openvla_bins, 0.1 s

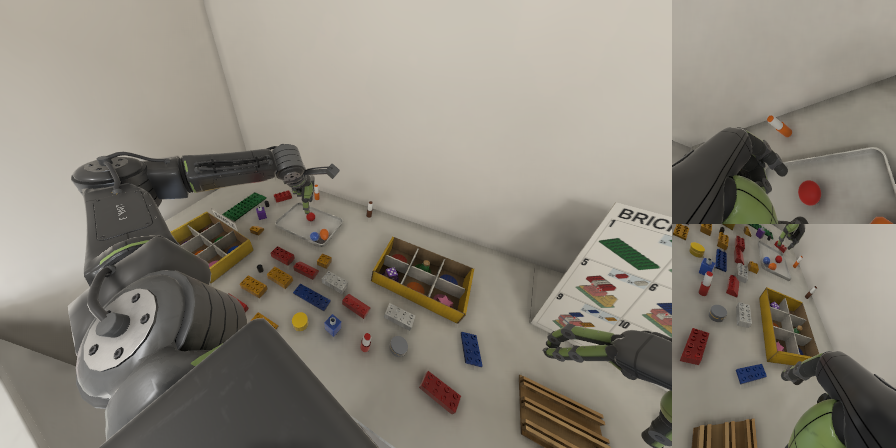R 367 228 314, -1 72 69, -45 -62 64, 96, tips 15 -12 123, 23 101 126, 6 106 125, -10 41 66, -21 39 60. L -87 -64 714, -1 74 68, -8 67 -73, 29, tips 15 -16 124, 15 -77 126, 7 -44 74, -10 -40 66, -22 -39 59. Base. Head 43 43. Camera 532, 0 -73 -69

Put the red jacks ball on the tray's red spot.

128 128 128 128 128 128 255 128 128 128 128 128 128 128 128 128 128 128 128 128 128 128 125 128 132 128 129 129 78 128 128 128 128 128 128 128 128 128 128 128 128 128 128 128 128 128 128 128 128
